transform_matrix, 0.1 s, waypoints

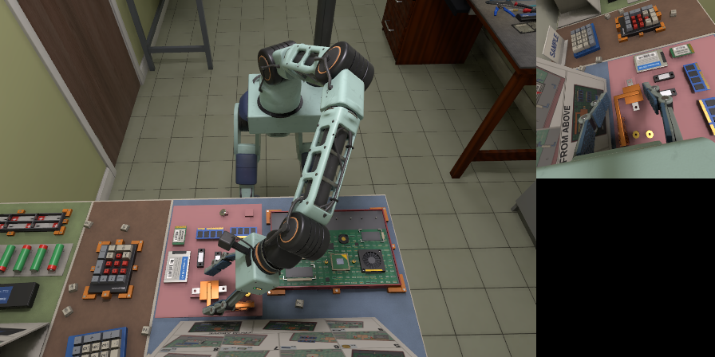R 656 -171 902, 3 -65 -76, -100 -4 -1, 74. Base. Camera 922 -45 1648, -60 0 -80, 2 100 -2
matrix: 0.028 -0.999 0.034 0.656 -0.759 -0.043 -0.650 -0.171 0.651 -0.008 -0.759 0.902; gripper: 0.074
base: 0.000 0.000 0.000

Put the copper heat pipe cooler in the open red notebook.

matrix: 0.028 -0.999 0.033 0.657 -0.760 -0.043 -0.649 -0.171 0.649 -0.007 -0.760 0.900
